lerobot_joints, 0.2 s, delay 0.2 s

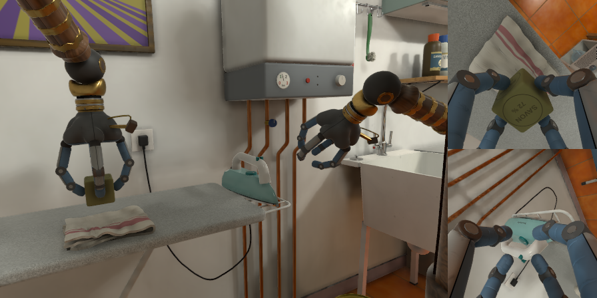R joints -87 -31 22 144 -31 -89 -40, 421 -38 1022, 75 9 -66, -20 97 -9, 50, tips 0 -35 179, 35 0 179, 0 35 179, -35 0 178. L joints 85 96 -121 111 84 -59 26, 490 568 1000, -1 0 -100, -100 1 1, 57, tips 0 39 178, 38 0 178, 0 -38 178, -38 1 178. Torso joints 502. Camera -236 591 1181, 88 -44 -15, -45 -89 -4
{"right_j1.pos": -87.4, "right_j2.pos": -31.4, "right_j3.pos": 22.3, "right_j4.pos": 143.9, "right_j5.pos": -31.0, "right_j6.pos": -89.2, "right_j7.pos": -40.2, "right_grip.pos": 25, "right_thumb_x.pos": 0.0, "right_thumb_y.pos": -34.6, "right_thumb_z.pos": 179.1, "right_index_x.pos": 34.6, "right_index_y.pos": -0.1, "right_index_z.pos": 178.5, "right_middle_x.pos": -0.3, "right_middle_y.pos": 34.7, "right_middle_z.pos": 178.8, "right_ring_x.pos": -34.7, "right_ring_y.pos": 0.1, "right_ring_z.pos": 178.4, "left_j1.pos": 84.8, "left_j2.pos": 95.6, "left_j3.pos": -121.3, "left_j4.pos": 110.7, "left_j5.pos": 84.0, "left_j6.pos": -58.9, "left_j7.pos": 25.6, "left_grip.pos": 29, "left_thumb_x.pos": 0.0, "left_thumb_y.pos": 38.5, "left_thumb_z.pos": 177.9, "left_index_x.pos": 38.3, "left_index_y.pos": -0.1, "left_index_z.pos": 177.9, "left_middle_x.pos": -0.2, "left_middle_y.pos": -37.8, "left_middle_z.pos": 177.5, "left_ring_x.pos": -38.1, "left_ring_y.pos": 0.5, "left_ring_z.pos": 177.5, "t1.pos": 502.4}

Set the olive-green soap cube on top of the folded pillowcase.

{"right_j1.pos": -87.7, "right_j2.pos": -31.3, "right_j3.pos": 22.6, "right_j4.pos": 144.3, "right_j5.pos": -30.8, "right_j6.pos": -89.7, "right_j7.pos": -40.5, "right_grip.pos": 25, "right_thumb_x.pos": 0.0, "right_thumb_y.pos": -34.8, "right_thumb_z.pos": 178.3, "right_index_x.pos": 33.8, "right_index_y.pos": -0.1, "right_index_z.pos": 178.5, "right_middle_x.pos": -0.3, "right_middle_y.pos": 34.0, "right_middle_z.pos": 178.9, "right_ring_x.pos": -34.8, "right_ring_y.pos": 0.1, "right_ring_z.pos": 178.4, "left_j1.pos": 84.1, "left_j2.pos": 92.7, "left_j3.pos": -123.6, "left_j4.pos": 107.2, "left_j5.pos": 81.6, "left_j6.pos": -57.4, "left_j7.pos": 24.2, "left_grip.pos": 21, "left_thumb_x.pos": 0.0, "left_thumb_y.pos": 29.3, "left_thumb_z.pos": 174.3, "left_index_x.pos": 24.3, "left_index_y.pos": -0.3, "left_index_z.pos": 172.6, "left_middle_x.pos": 0.7, "left_middle_y.pos": -25.9, "left_middle_z.pos": 172.6, "left_ring_x.pos": -25.1, "left_ring_y.pos": 1.3, "left_ring_z.pos": 172.5, "t1.pos": 498.4}
